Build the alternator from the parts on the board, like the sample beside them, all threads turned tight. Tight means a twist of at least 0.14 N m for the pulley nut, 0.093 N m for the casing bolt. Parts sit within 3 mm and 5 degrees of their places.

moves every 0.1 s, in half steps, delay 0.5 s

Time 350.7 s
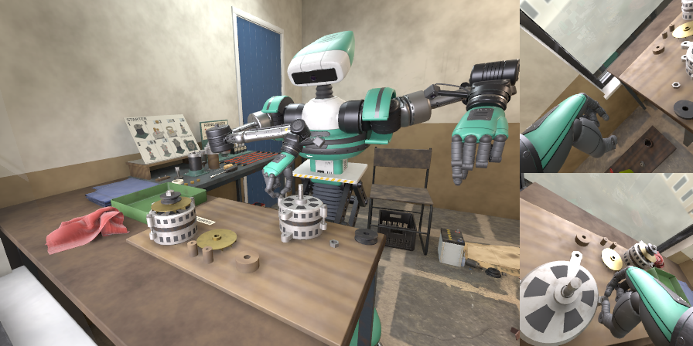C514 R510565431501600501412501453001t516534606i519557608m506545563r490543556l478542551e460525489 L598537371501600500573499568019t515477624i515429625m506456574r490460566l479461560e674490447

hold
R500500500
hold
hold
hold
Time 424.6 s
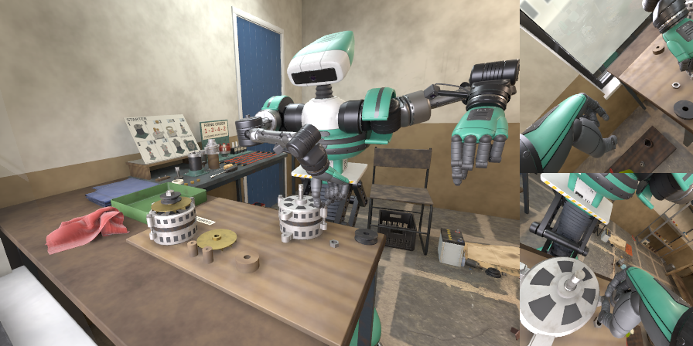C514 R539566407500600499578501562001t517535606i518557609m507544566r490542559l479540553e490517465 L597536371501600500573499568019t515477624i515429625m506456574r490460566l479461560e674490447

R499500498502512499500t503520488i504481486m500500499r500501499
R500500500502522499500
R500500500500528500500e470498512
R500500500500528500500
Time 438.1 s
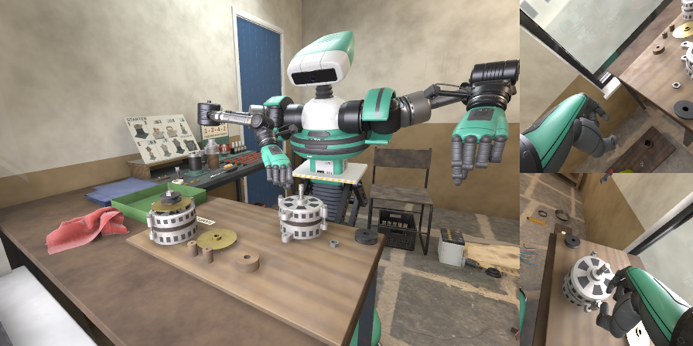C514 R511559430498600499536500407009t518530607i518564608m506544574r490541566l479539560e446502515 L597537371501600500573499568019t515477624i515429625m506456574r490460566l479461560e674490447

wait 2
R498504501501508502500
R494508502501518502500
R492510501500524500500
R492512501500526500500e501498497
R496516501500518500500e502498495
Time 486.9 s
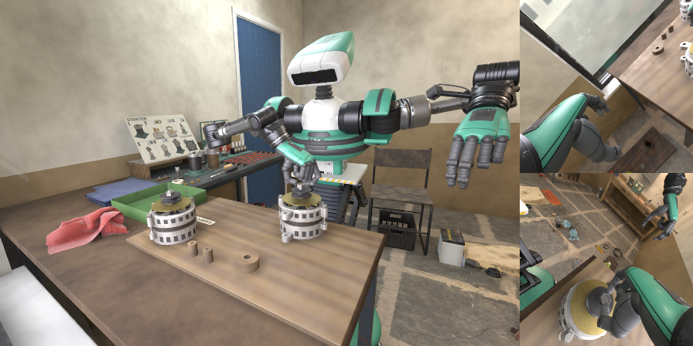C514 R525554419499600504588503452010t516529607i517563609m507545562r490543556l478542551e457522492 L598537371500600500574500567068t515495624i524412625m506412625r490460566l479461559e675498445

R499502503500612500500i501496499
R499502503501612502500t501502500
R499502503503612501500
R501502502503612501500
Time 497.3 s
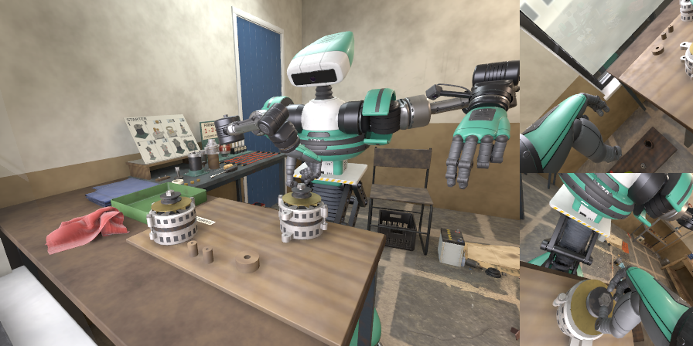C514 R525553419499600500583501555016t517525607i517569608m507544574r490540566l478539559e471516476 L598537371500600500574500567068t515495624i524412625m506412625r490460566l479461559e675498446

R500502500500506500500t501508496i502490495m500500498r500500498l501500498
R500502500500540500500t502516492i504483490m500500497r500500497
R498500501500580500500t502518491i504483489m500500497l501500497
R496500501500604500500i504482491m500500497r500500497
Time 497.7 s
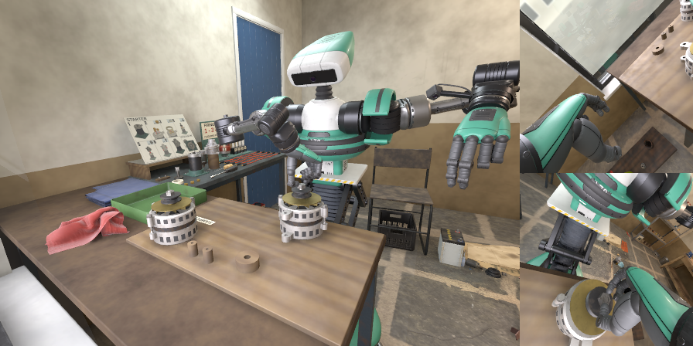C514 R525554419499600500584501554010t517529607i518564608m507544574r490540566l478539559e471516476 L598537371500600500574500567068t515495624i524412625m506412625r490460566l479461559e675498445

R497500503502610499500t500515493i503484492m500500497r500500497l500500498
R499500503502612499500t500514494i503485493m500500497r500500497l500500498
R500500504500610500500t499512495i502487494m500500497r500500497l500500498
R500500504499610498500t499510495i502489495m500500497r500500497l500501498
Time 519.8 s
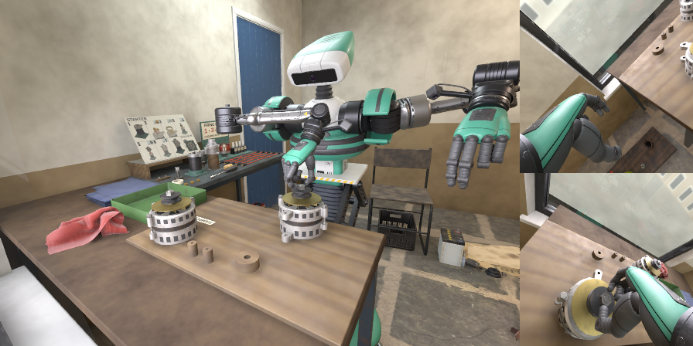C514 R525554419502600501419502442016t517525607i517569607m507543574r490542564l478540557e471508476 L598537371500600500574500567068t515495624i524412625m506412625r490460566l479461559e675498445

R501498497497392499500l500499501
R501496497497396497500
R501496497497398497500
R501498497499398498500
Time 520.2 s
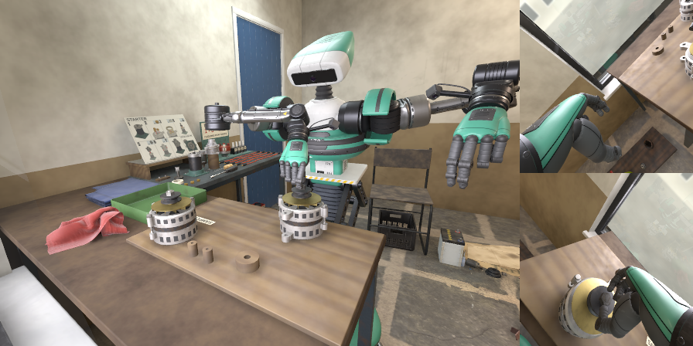C514 R524554419500600502479502402016t517525607i517569607m507543574r490540566l479540559e459505488 L598536371500600500574500567068t515495624i524412625m506412625r490460566l479461559e675498446

R501500497499396498500
R501500497499392498500e529528454
R501500497497390499500
R502498499497388499500
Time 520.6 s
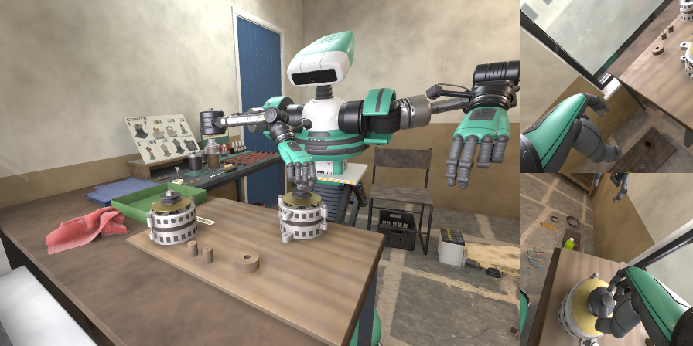C514 R525554419499600502552502414016t517525607i517569607m507543574r490540566l479539560e452510498 L598536371500600500574500567068t515495624i524412625m506412625r490460566l479461559e675498446

R503498501500388500500e564502428
R503500501500388500500e570482427
R502500499498416501500
R500500500500458500500
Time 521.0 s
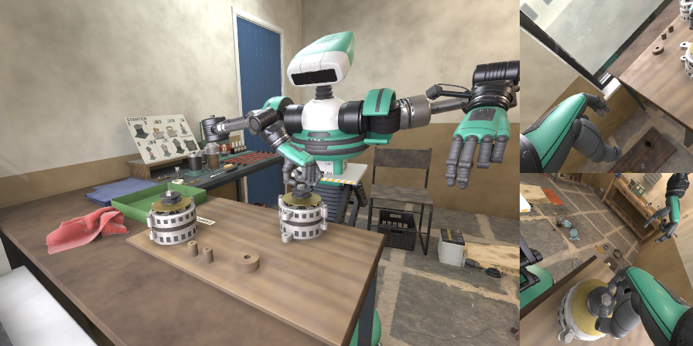C514 R525555419498600501596502472016t517525607i517569607m507543574r490540566l479539560e455516493 L598537371500600500574500567068t515495624i524412625m506412625r490460566l479461559e675498446

hold
hold
hold
hold
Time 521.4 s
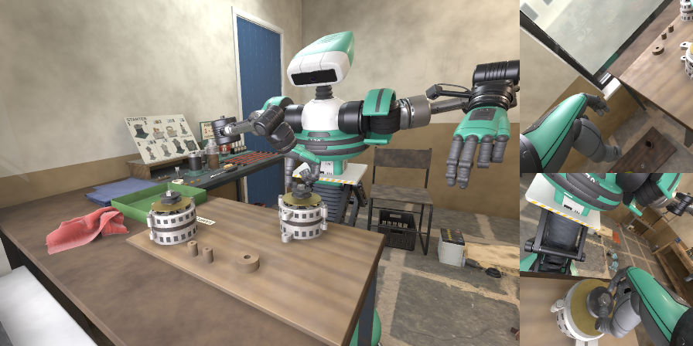C514 R526554419500600500588500548016t517525607i517569607m507543574r490540566l479539560e467517479 L598536371500600500574500567068t515495624i524412625m506412625r490460566l479461559e675498446

R502500499499502503500t500504499i500497500
R500500500499504503500t500505500i500495501
R501500502500506500500
Ri500496500
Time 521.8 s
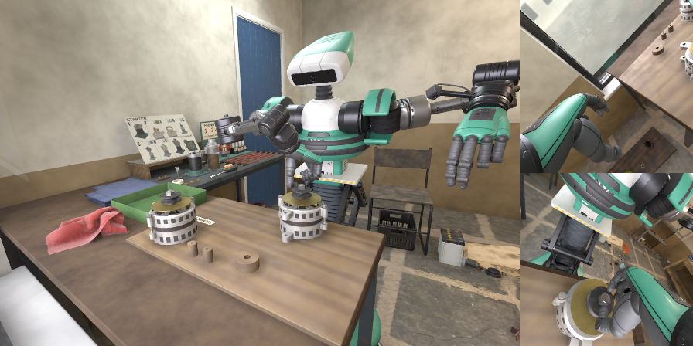C514 R525554419500600500583500556016t517525607i517569607m507543574r490540566l479539560e471516475 L598536371500600500574500567068t515495624i524412625m506412625r490460566l479461559e675498445

Rt500499500i500499500
R500500500t500502498i501495497m500500499r500500499l500500499
R500500500500510500500t501506497i502492496m500500497r500500497l501500497
R500500500500548500500t501508497i502491496m500500497
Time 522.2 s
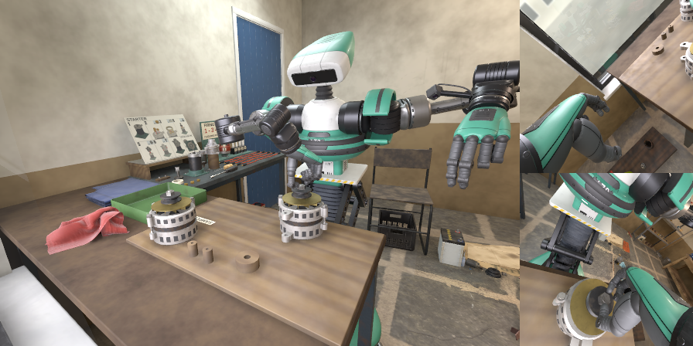C514 R526554419498600499584502555010t517529606i517565608m507543574r490540566l479539560e471516475 L598537371500600500574500567068t515495624i524412625m506412625r490460566l479461559e675498445

R498500501500586500500t501509496i502490496m500500497r500500497l501500497
R496500501500606500500t501510496i501489495m500500497r500500497
R498500501500610500500t501510495m500500497r500500497l500500498
R498500501500612500500m500500497r500500497l500500498
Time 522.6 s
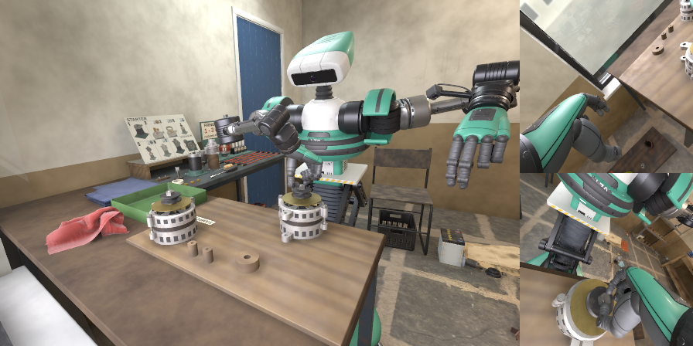C514 R526554419499600500585501553008t517529606i518562607m507543573r490540565l479539559e470516476 L598537371500600500574500567068t515495624i524412625m506412625r490460566l479461559e675498445

R499500503502612499500t501508496i502491496m500500497r500500497l500501498
R501500504501610497500t500506497i501492497m500500497l501501498
R501500504500610500500t500505497i501493497m500500497r499501498l500501498
R501502504500610500500t501504497i501494497m500501498
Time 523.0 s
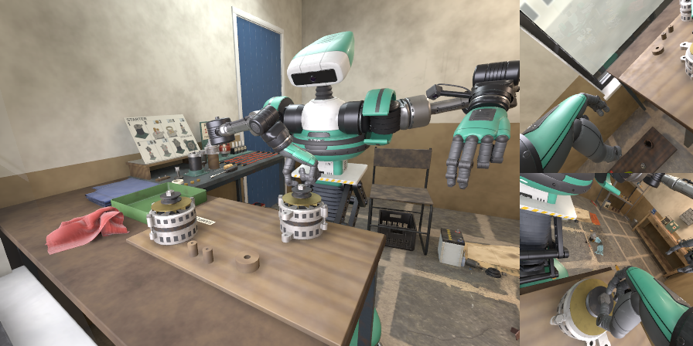C514 R525554419498600500600502497008t517530607i518562608m507543569r490540561l479539556e461518485 L598537371500600500574500567068t515495624i524412625m506412625r490460566l479461559e675498445

R501502504500610500500t501503498i501494498l500501499
R501502504501610502500i501495498r500502499l500501499
R501502502501610502500
R501502502501612502500r500501500
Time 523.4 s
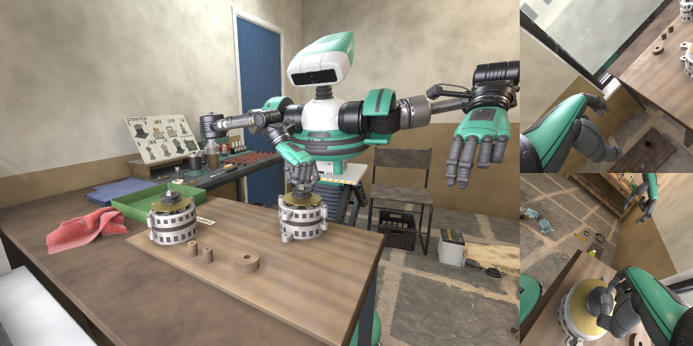C514 R525554419499600502568502427008t517530607i518562608m507543565r491540558l479540553e453514497 L598537371500600500574500567068t515495624i524412625m506412625r490460566l479461559e675498445

R501502502501612502500l500500501
R501502502501612502500
R501500502501602502500
R501500502501564502500
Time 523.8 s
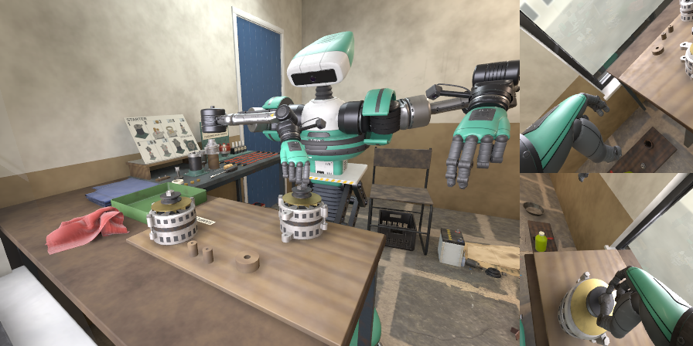C514 R524554419500600502497502400008t517530607i518563608m507544563r490542557l478541551e454508495 L598536371500600500574500567068t515495624i524412625m506412625r490460566l479461559e675498445

hold
hold
R500500500e504490499
Rt500501499i500497499e502490499
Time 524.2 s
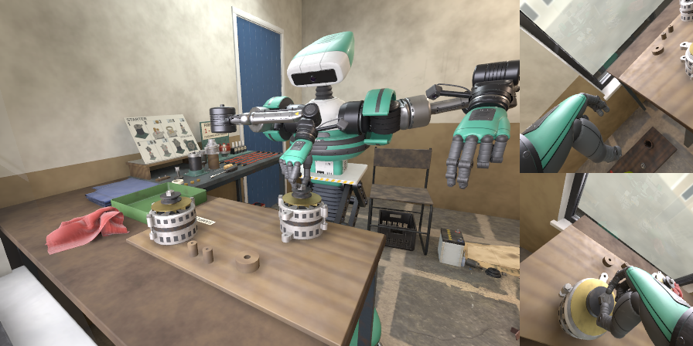C514 R524554419502600500428502431008t517530607i518563608m507544563r490542557l478541552e465507480 L598537371500600500574500567068t515495624i524412625m506412625r490460566l479461559e675498445

Rt500499500i500501500
hold
Rt500498500i500502500
Rt500497500i500503500
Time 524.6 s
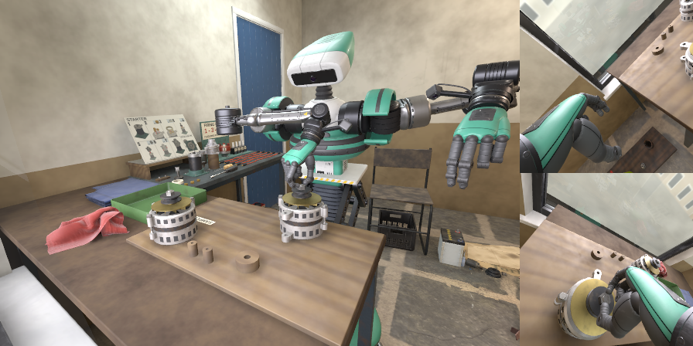C514 R524554420502600500416501445008t517530607i518563608m507544563r490542557l478541552e471509475 L598536371500600500574500567068t515495624i524412625m506412625r490460566l479461559e675498445

Rt500496500i499505500m500499504r500500502l501498502
Rm500499507r500497504l501499504
Rm500499507r500498506
Rm500500506r500500504l500500502
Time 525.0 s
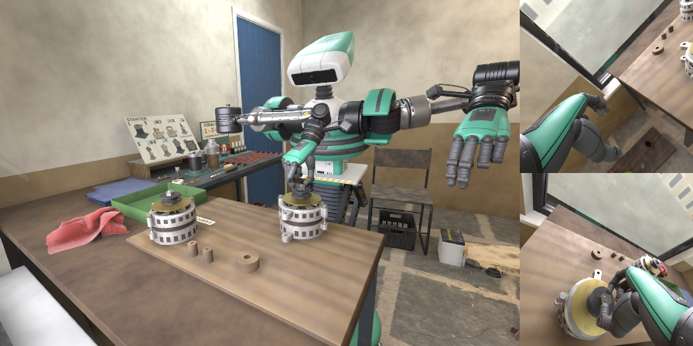C514 R525554419501600500416501445010t517529607i518564608m507544563r490542557l478541552e471507475 L598537371500600500574500567068t515495624i524412625m506412625r490460566l479461559e675498445

Rr500501503l500500502
Rr500500502
Rm500501501r500500502l500500502
R500500500500474500500r500500502e481472518
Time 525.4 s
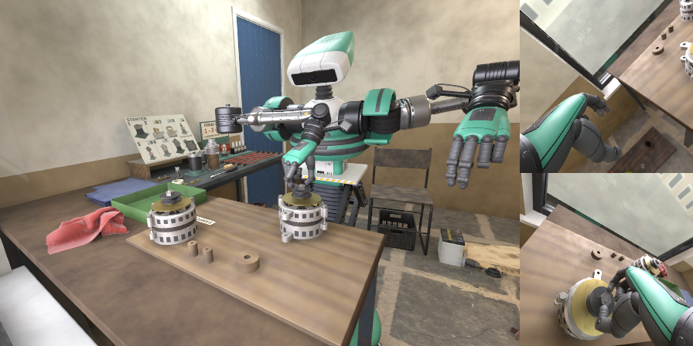C514 R525554419501600500416501445015t517525607i517568608m507543569r490540560l479540555e471507475 L598537371500600500574500567068t515495624i524412625m506412625r490460566l479461559e675498445

R500500500500432500500e455464543
R498498501500400500500
R501498502499388498500l501499501
R500498500499388498500
R502498499497388499500
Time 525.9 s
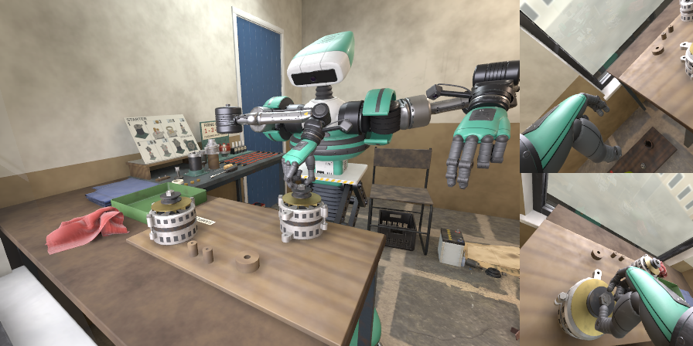C514 R525554419501600500416501445016t517525607i517569608m507543574r490540565l478540558e471507475 L598537371500600500574500567068t515495624i524412625m506412625r490460566l479461559e675498445

R501498497497390499500
R501498497497394497500
R499498498497398497500
R499498498499400496500
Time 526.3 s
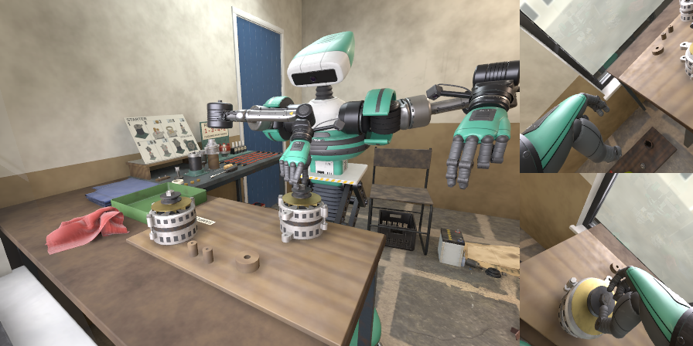C514 R525555419500600502462502408016t517525607i517569608m507544574r490541566l478540559e460504486 L598537371500600500574500567068t515495624i524412625m506412625r490460566l479461559e675498445

R501498497499398498500
R501498497499394498500
R501500497497390499500e538526444
R502500499497388499500
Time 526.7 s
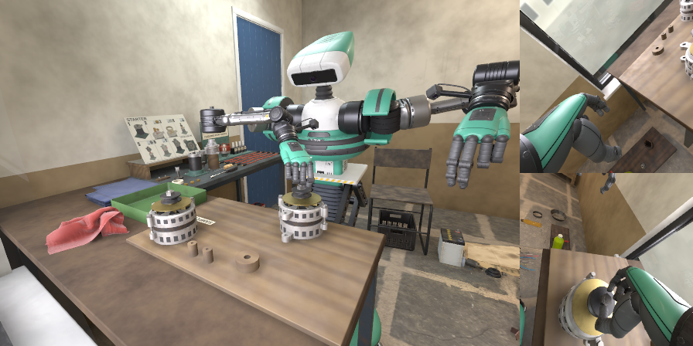C514 R525555419499600502537503407016t517525607i517569608m507544574r490541566l479539559e452509497 L598536371500600500574500567068t515495624i524412625m506412625r490460566l479461559e675498446

R502498499498388501500
R503500501500388500500e570490425
R503500501500402500500
R500500500498442501500
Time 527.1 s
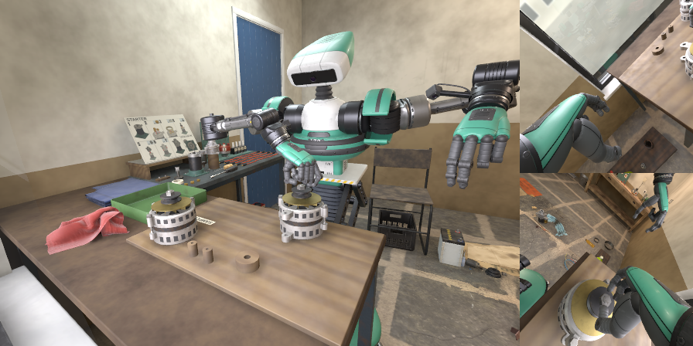C514 R525555419498600501590502456016t517525607i517569608m507544574r490541566l479539559e454516494 L598536371500600500574500567068t515495624i524412625m506412625r490460566l479461559e675498446

R498500501499478503500
hold
hold
hold
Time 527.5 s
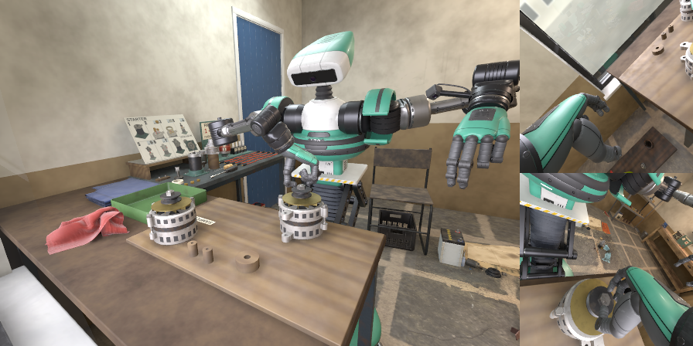C514 R525555419499600500595501533016t517525607i517569608m507544574r490541566l479539559e466518480 L598536371500600500574500567068t515495624i524412625m506412625r490460566l479461559e675498446

Rt500501500i500498500
R502500499500502500500t501505500i501494500
R503502501501506497500
Rt500504500i501494500
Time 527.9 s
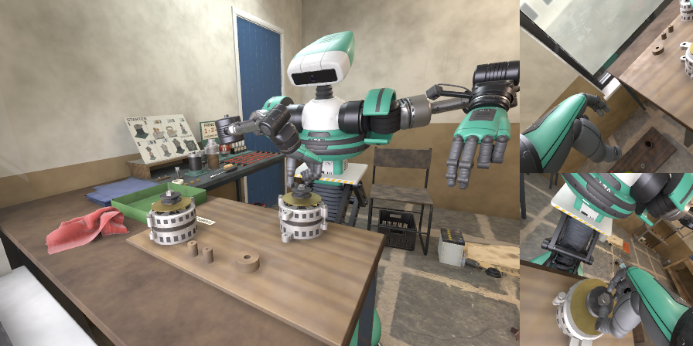C514 R525554419499600499583501556016t517525607i517569608m507544574r490541566l479539559e471516475 L598537371500600500574500567068t515495624i524412625m506412625r490460566l479461559e675498445

hold
Rt499500499i500497498
Rt500501498m500500499r500500498l500500499
Rt501503498i501495498m500500498l500500498
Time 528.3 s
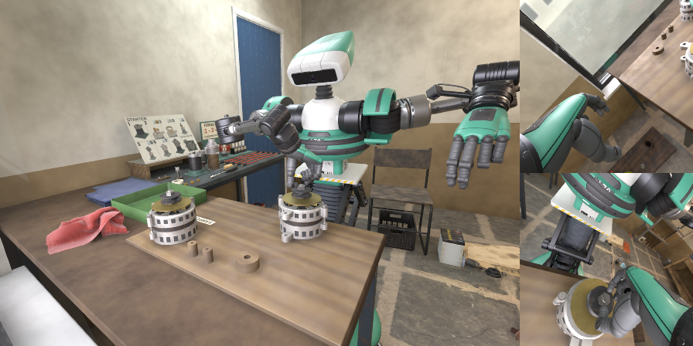C514 R525554419499600499583502556014t517526607i517566608m507544574r490541566l479539559e471516475 L598537371500600500574500567068t515495624i524412625m506412625r490460566l479461559e675498445

R498500501500502500500t501505498m500500497r500500498
R497500499500532500500i501494498r500500498l500501498
R497500499500574500500t500505498i501493497m500500498
R498500501500602500500r500500498
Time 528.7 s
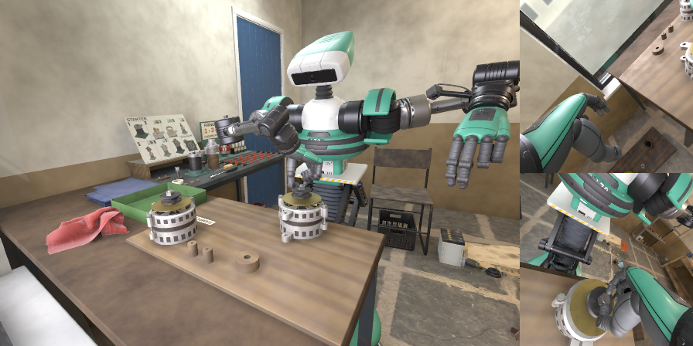C514 R526555419500600500584500554009t517528606i518562608m507544574r490541566l479539559e471517476 L598537371500600500574500567068t515495624i524412625m506412625r490460566l479461559e675498445

R499500503500610500500t500506497i501492496m500500499l500500499
R499500503500612500500
R501500502501612497500t501507496i502490495m500500499r500501499
R501500502501610497500
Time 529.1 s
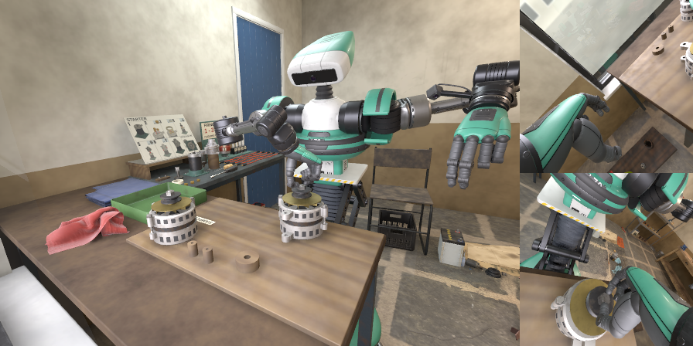C514 R526555419499600500591501541008t518530607i518562608m507544571r490541563l479540557e469517477 L598537371500600500574500567068t515495624i524412625m506412625r490460566l479461559e675498446

R500500504500610500500t501508496i502489495m500500498r500501499l501500499
R501502504500610500500
R501502504500610500500t501510495i502488494r500500499
R501502504502608499500
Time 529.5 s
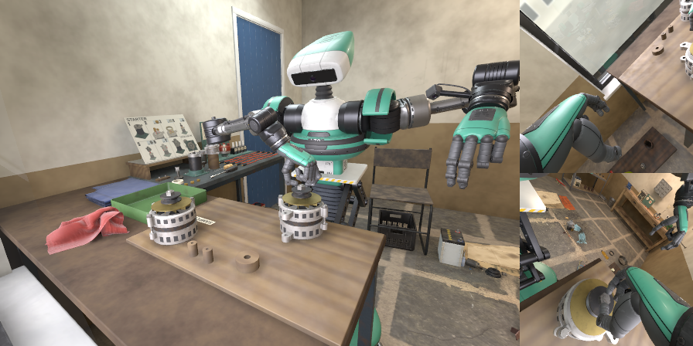C514 R525555418498600500594502466008t518530607i518562608m507544570r490540562l478540556e457518491 L598537371500600500574500567068t515495624i524412625m506412625r490460566l479461559e675498446

R501502504503608501500t501511494i503487493m500500499l500501499
R501502502501610502500
R503502501501612502500t501512494i502486493r499501499
R503500501501612502500
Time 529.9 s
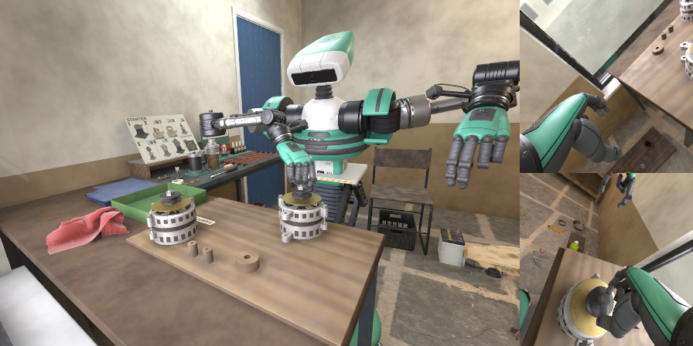C514 R524555419499600501542501409008t518530607i518562608m507544568r490542561l479540555e452512498 L598536371500600500574500567068t515495624i524412625m506412625r490460566l479461559e675498445

R501500502501610502500t501513493i502485492m500500499r500500499l500500499
R501500502501580502500
R503500501501540502500t502515492i503484491m500500499r500500499
Ri503483490r500501499
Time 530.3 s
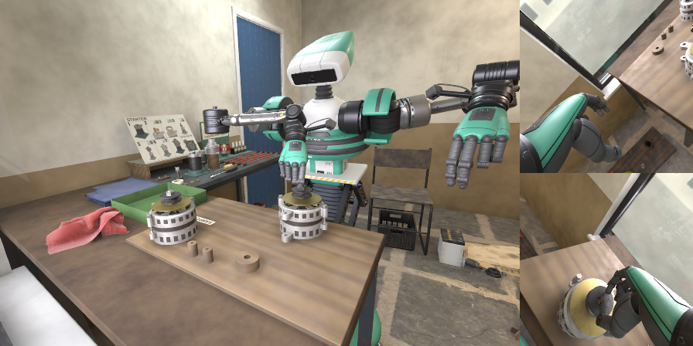C514 R524555419501600501467501405008t518530607i519562608m507544567r490541560l479541554e457509490 L598536371500600500574500567068t515495624i524412625m506412625r490460566l479461559e675498445

hold
Rt502516491i502482489m500501499r500500499l500500499e500490500
R502502499t502518490r500500499
hold
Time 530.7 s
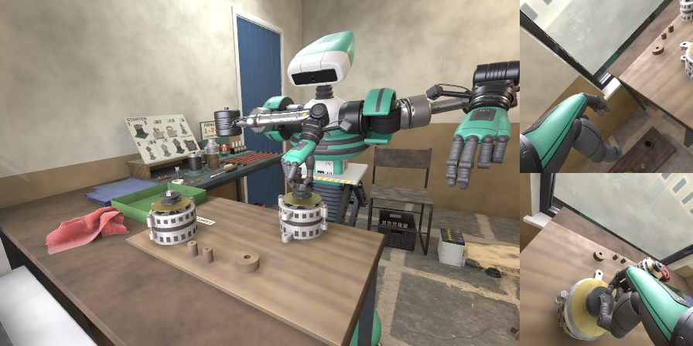C514 R525554419501600500417501444008t517530607i518562608m507544566r490542559l478541553e470510476 L598537371500600500574500567068t515495624i524412625m506412625r490460566l479461559e675498445

Rt503511495i500488494
Rt502502499i503497499
Rt501499500i503500500
Rt500498500i502501500
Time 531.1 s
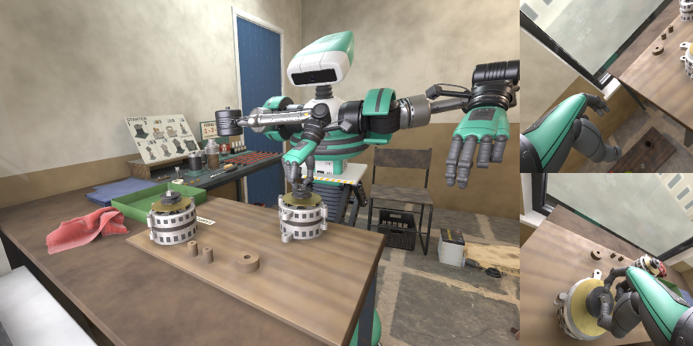C514 R525554419501600500416501445008t515530607i522561608m507545565r490542558l478541553e471510475 L598536371500600500574500567068t515495624i524412625m506412625r490460566l479461559e675498446

Rt499497500i501502500
Rt499497500i501503500
Rt500496500i499507500m500499504r500499504l500499503
Rt501497499i497506499m500499506l500499504
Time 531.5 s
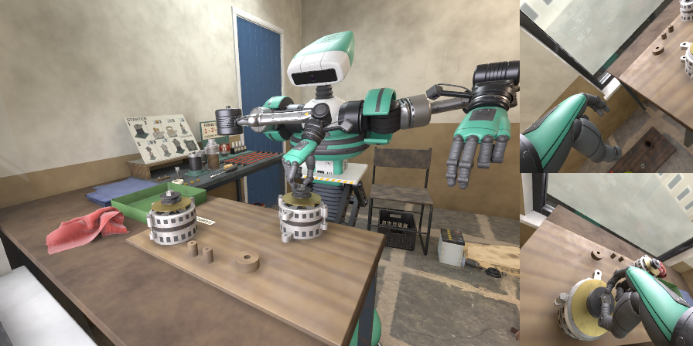C514 R525554419501600500416501445008t516530607i521562609m507545565r490542557l478541552e471509475 L598537371500600500574500567068t515495624i524412625m506412625r490460566l479461559e675498445

Rt502499499i496503499m499500506l500499502
Rm499500505r500500502l501500502
Ri498500500r500500502
Rm500499502
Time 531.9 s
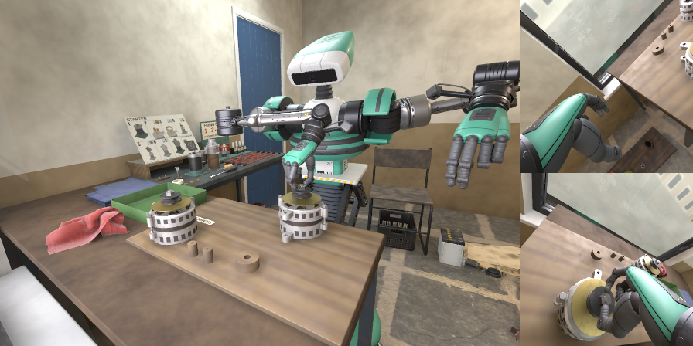C514 R525555419501600501416501445013t515527607i523564608m507545565r490542558l478541552e471509475 L598537371500600500574500567068t515495624i524412625m506412625r490460566l479461559e675498446

Ri499500500r500500502l500500502
Rr500500502
Rl500500502
Rr500499501
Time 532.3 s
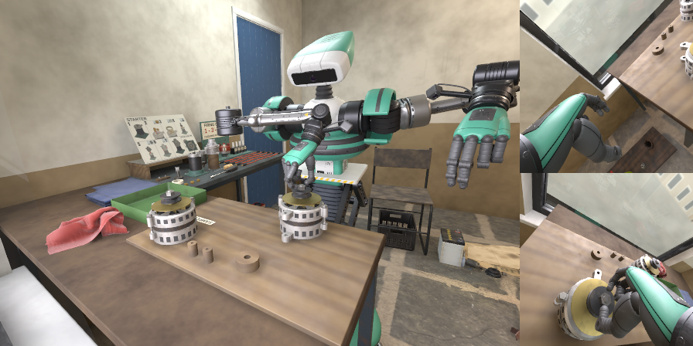C514 R525555419501600500416501445017t517525606i518569608m506544573r490541562l478540556e471509475 L598537371500600500574500567068t515495624i524412625m506412625r490460566l479461559e675498446

R500498500500482500500r500499501l500499501e487482511
R500500500500442500500r500499501e459464538
R498498501499406498500
R499498503499390498500l501500500
R500498500497386499500
R501500497497386499500
R501498497497402499500
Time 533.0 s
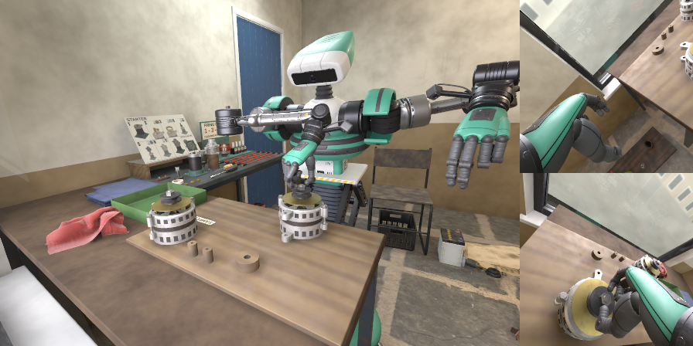C514 R525555419501600501419501442016t517525606i517569608m506543574r490540565l478539559e470508476 L598537371500600500574500567068t515495624i524412625m506412625r490460566l479461559e675498446

R500498500497444499500
R500498500
R500498500499498498500
hold
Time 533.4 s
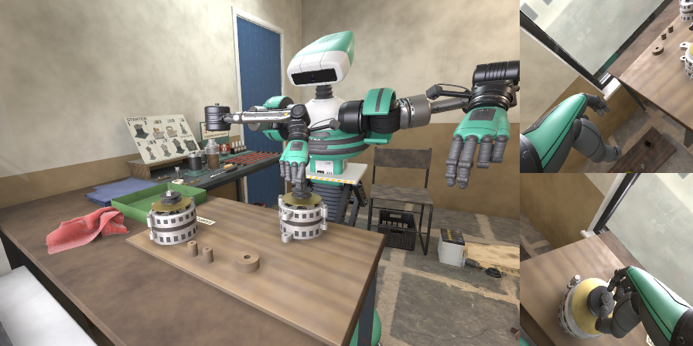C514 R524555419500600502477502403016t517525606i517569608m506543574r490540566l479539560e458506489 L598536371500600500574500567068t515495624i524412625m506412625r490460566l479461559e675498446

hold
Li500499500
R500500500 Lt500503501i498495501m500509498
Lt500509500i495489500m499527486
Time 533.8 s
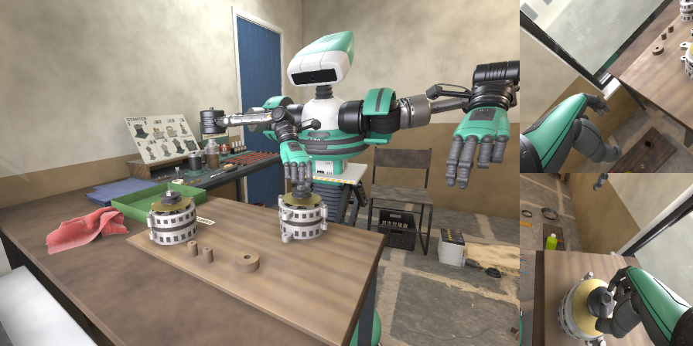C514 R525555419499600501521501402016t517525606i517569608m506543574r490540566l479539560e453509497 L598536371500600500574500567068t515495624i524412625m506412625r490460566l479461559e675498446

Lt500514499i494486499m500541463
Lt500513498i494489498m501531457
Lt500509498i496494498m501514471
Lt500504499
Lm500501494
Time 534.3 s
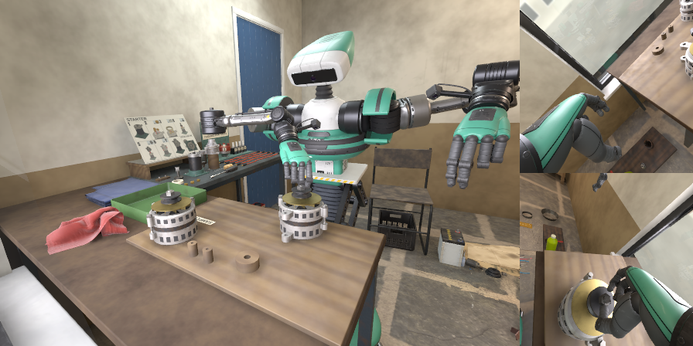C514 R524554419500600501521501402016t517525606i517569608m506543574r490540566l479539560e453509497 L598537371500600500574500567068t515496625i523410626m506414625r490460566l479461559e675498446

hold
L498500501503500501500t500491502i500503501
L491502504509500507500t500489502i500505501
L479504506517500515500t500491501i500505500
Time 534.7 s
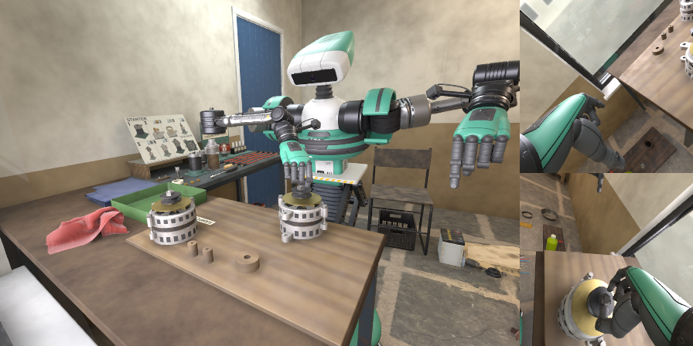C514 R524555419500600501521501402016t517525606i517569608m506543574r490540566l479539560e453509497 L598537371500600500574500567070t515511623i516395624m506456581r490460566l479461559e675498446

L468508511523500521500t500495500
L458510514527502524500t500496500
L449512518529502525500t500495500
L442514521529502525500t500495500
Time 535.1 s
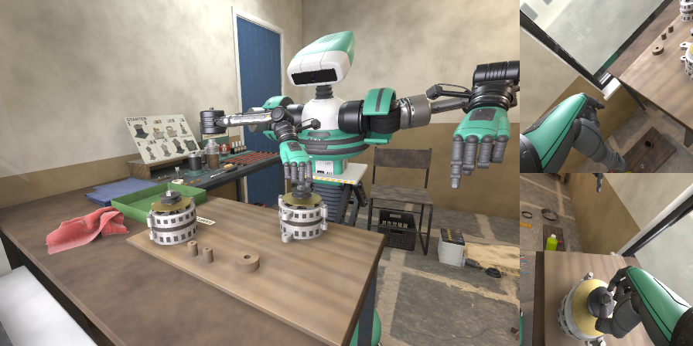C514 R525555419500600501521501402016t517525606i517569608m506543574r490540566l479539560e453509497 L598537371500600500574500567068t515510623i515398625m506457575r490460566l479461559e675498445

L436516523530502527500t500496500
L434516524528502528500t500496500i500491498
L434518524530500527500t500496500
L435518526529500525500t500496500
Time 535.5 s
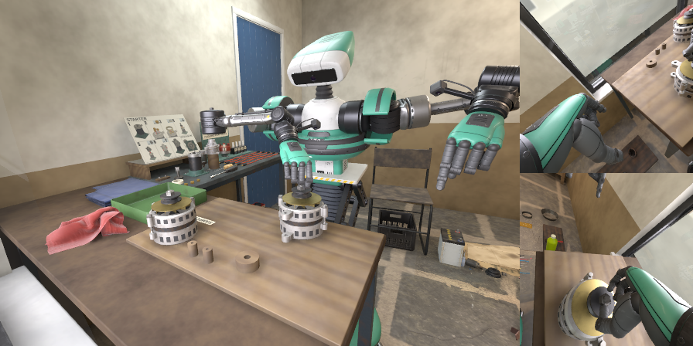C514 R525555419500600501521501402016t517525606i517569608m506543574r490540566l479539560e453509497 L591538373487598515575500567053t515500624i516407627m506457575r490460566l479461559e674500442

L433518526529502525500t500496500
L433518526529502525500t500496500
L436520527530502527500t500496500
L437524531527500526500t500497500
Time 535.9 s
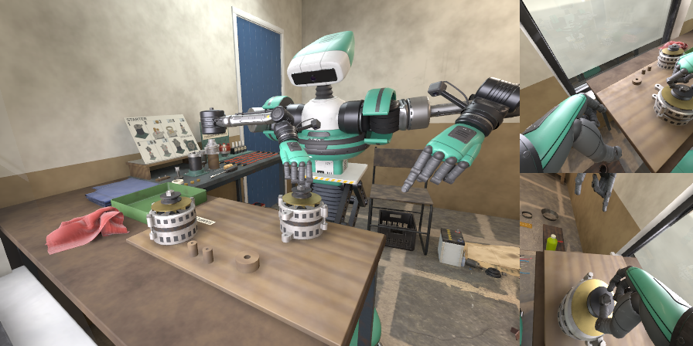C514 R524555419500600501521501402016t517525606i517569608m506543574r490540566l479539560e453509497 L578541379470589535576500565049t515494624i515405627m506457575r490460566l479461559e672503435

L439524537526500522500t500497500
L441524542523500519500
L445524545513500512500t500498500
L449526550t500498500
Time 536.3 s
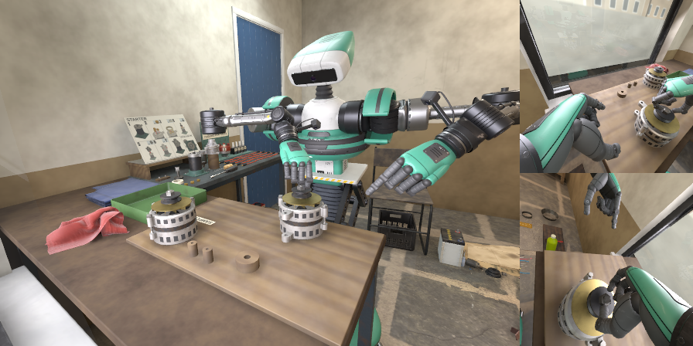C514 R525555419500600501521501402016t517525606i517569608m506543574r490540566l479539560e453509497 L563544385456572553576499564047t515490624i516399625m506457575r490460566l479461559e668507428

L452526553501500502500
L455526554t500498500
L461524548
L466522539
